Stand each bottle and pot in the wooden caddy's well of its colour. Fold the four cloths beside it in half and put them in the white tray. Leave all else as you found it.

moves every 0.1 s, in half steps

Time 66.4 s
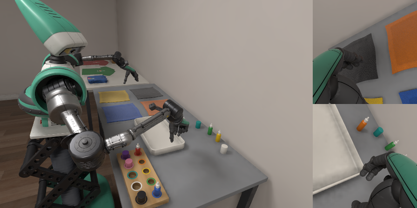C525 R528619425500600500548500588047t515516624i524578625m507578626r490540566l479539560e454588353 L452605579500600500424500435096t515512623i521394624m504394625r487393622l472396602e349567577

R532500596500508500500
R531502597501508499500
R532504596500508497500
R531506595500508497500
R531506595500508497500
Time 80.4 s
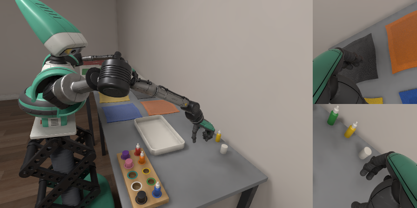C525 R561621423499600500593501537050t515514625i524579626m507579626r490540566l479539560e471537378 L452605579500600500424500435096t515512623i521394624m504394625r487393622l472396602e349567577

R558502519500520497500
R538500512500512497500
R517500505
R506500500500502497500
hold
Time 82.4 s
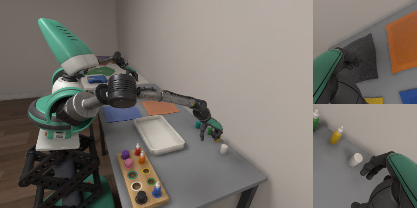C525 R570621426500600500596500527052t515513625i524580625m507580626r490540566l479539560e473550383 L452604579501600500424500435096t515512623i521394624m504394625r487393622l472396602e354585580

R500500500e500522494 Le514528505
Re500518497 Le513522504
L500500500
R500502500
hold
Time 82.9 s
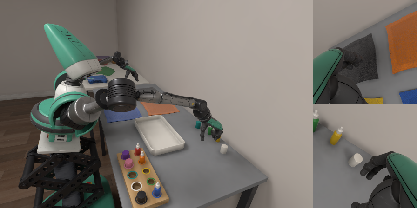C525 R570621426500600500596500527052t515513625i524580625m507580626r490540566l479539560e473553382 L452604579501600500424500435096t515512623i521394624m504394625r487393622l472396602e356590581

R497502500
hold
R500502500
hold
R500500497
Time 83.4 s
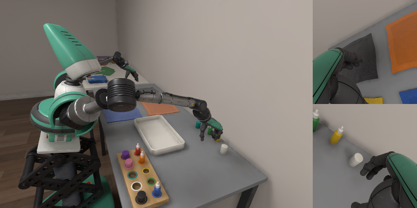C525 R570621426500600500596500527052t515513625i524580625m507580626r490540566l479539560e473553382 L452605579500600500424500435096t515512623i521394624m504394625r487393622l472396602e356590581

R500500494500502500500 B500500502
R499500489 B500500504
R496500483500502500500 B500500506
R496500478500504500500 B499500508
R497500473499504501500 B499500510
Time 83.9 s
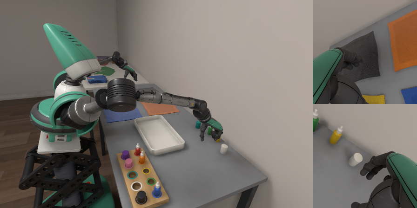C525 R570621426500600500596500527052t515513625i524580625m507580626r490540566l479539560e473553382 L449605580500600500426500433096t515512623i521394624m504394625r487393622l472396602e354590581

R495500466499504501500 B499500512
R496500462500506500500 B499500513
R495500458500508500500 B499500515
R493498454500508500500 B499501517
R493500451500506500500 B499501519
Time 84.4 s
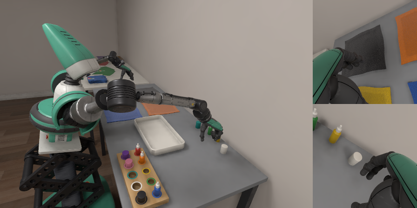C525 R570621426500600500596500527052t515513625i524580625m507580626r490540566l479539560e473553381 L441605584500600500429500429096t515512623i521394624m504394625r487393622l472396602e347590579

R493500448500508500500 B499500520
R493498445500508500500 B499500521
R492500440500508500500 B499500521
R491500438499510501500 B499500522
R491500435497510500500 B498500524
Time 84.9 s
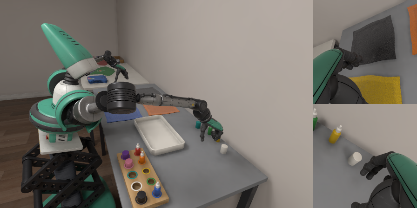C525 R570621425500600500596500526052t515513625i524580625m507580626r490540566l479539560e473555379 L430605589500600500435500424096t515512623i521394624m504394625r487393622l472396602e336590576

R491500435500510500500 B498501525
R491498435500510500500 B499500524
R492498434499510501500 B499500524
R492502434499510501500e476502473 B498500525
R491502433500510500500e474500475 B498501525
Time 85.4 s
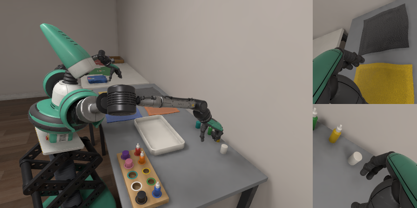C525 R570621425500600500596500527052t515513625i524580625m507580626r490540566l479539560e473557379 L416605593500600500443500418096t515512623i521394624m504394625r487393622l472396602e324590572

R489496437499510499500 B499500524
R491496438499510501500 B499500523
R492500440499508501500 B499500523
R492502440500508500500 B498501522
R491498444500508500500 B498500521
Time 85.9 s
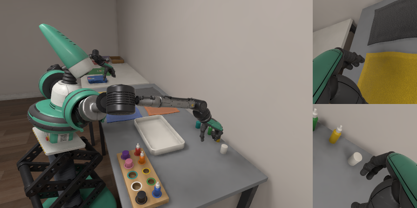C525 R570621425500600501596500527052t515513625i524580625m507580626r490540566l479539560e472557380 L403605596500600500450500414096t515512623i521394624m504394625r487393622l472396602e313590567

R491498447499508501500 L497500500 B499500520
R494500449499508501500 B499500519
R496502453497508500500 B499500517
R495498458499506499500 B499500516
R494498462500506500500 B499500514
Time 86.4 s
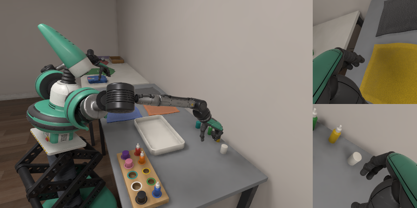C525 R570621425500600500596500527052t515513625i524580625m507580626r490540566l479539560e472556382 L393605597501600500455500410096t515512623i521394624m504394625r487393622l472396602e305590563

R495500469 B499501512
R497500473500504500500 B500500510
R497500479 B500500508
R499500483500502500500 B500500506
R499498489500502500500 B500500504
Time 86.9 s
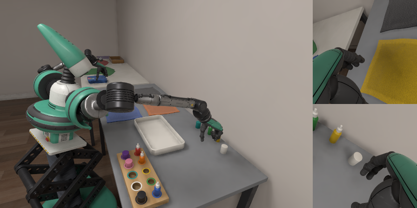C525 R570621425500600500596500527052t515513625i524580625m507580626r490540566l479539560e471556383 L388605598501600500458500409096t515512623i521394624m504394625r487393622l472396602e301590560

R498496493 B500500503
R500500497
hold
hold
R513504504500502500500
R526508510
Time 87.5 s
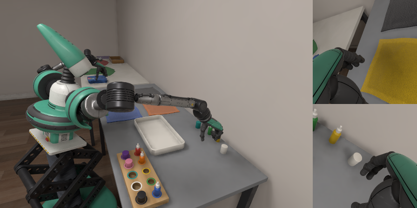C525 R571621426500600500596500526052t515513625i524580625m507580626r490540566l479539560e472556384 L388605598501600500459500409096t515512623i521394624m504394625r487393622l472396602e300590560

R551514521500504500500
R568520529500506500500
R572524527500508500500e559544545
R567522525499508499500e552544547
R562520523500506497500e548544548
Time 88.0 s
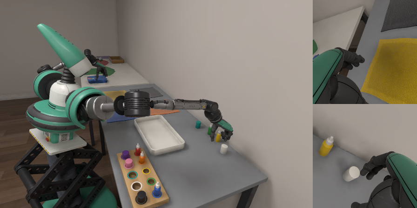C525 R587626433499600500598501521052t515513625i524580625m507580626r490540566l479539560e486567394 L388605598500600500459500409096t515512623i521394624m504394625r487393622l472396602e300590560

R558530519500504497500
R552540520500504497500
R538546518
R522546512
R509540505501500499500
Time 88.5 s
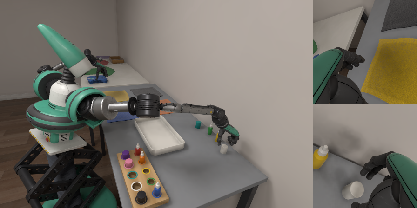C525 R598637437500600500598500519052t515513625i524580625m507580626r490540566l479539560e495575407 L388605598500600500459500409096t515512623i521394624m504394625r487393622l472396602e300591560

R501532501
R500522500
R500514500
hold
hold
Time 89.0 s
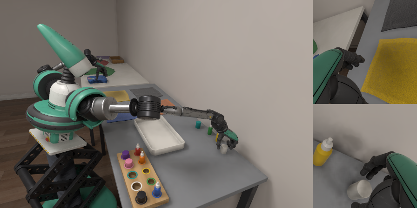C525 R598642437500600500598500519052t515513625i524580625m507580626r490540566l479539560e495577408 L388605598501600500459500409096t515512623i521394624m504394625r487393622l472396602e300591560

hold
R499498499
R497500500t500503500i500497500m500496500
R497500500t500506500i500495500m500494500
Ri500495500m500494500
Rt500505500i500495500m500494500
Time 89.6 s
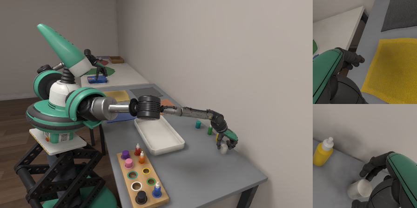C525 R598642437500600500598500518042t515518625i524576626m507575626r490540566l479539560e495576407 L388605598501600500459500409096t515512623i521394624m504394625r487393622l472396602e300591560

Rt500505500i500495500m500494500
Rt500505500i500494500m500494500
Rt500505500i500494500m500494500
Rt500505500i500494500m500494500
Rt500503500i500494500m500499500
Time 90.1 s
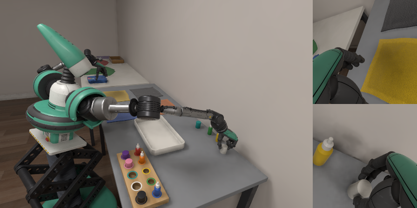C525 R598642437500600500598500519028t515524625i524567626m507567626r490540566l479539560e495576407 L388605598501600500459500409096t515512623i521394624m504394625r487393622l472396602e300591560

Rt500501499i500497500
Rt500508498i499498499m499495498r500500499l500500499
Rt501513497i499496498m499492497r500500497l501500497
hold
Ri499495499r500500497l501501497
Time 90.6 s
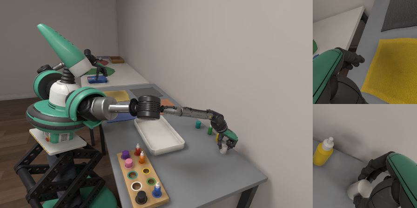C525 R598642437500600500598500519026t515525624i524566625m506566626r490540564l479539557e495577407 L388605598501600500459500409096t515512623i521394624m504394625r487393622l472396602e300591560

Rr500500497l501501497
Rt500512497r500500497
Rr500500497l500500498
Rt500513497i500494498r500501497l500500498
R499490499l500500498
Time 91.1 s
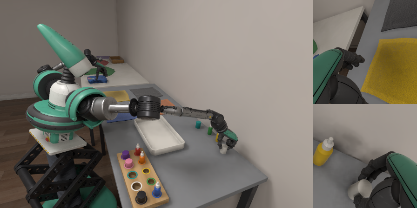C525 R598642437500600500598500519025t515525624i524565625m506566626r490540559l479540553e495577407 L388605598501600500459500409096t515512623i521394624m504394625r487393622l472396602e300591560

R499482499r500501498l500501498
R497466497t501513497m500493498r500501498
R493454496t501514497
R479450487500494500500r499501499l500501499
R466456478500490500500m500492497r499501499
